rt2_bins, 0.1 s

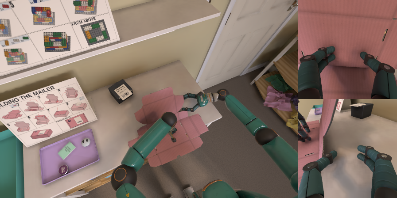R 606 -178 35, 33 85 -41, 93 -36 0, 50, tips 0 -34 145, 12 33 147, -12 33 147. L 483 18 19, 1 -1 -100, 0 100 -1, 62, tips 0 41 145, 12 -38 146, -12 -38 146. Base. Camera 285 199 891, 45 -19 -87, -41 -91 -1

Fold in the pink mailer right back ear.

0 128 128 128 128 128 128 153 128 128 128 128 128 128 128 128 128 128 128 128 128 128 128 124 128 128 128 128 128 128 128 128 128 128 128 128
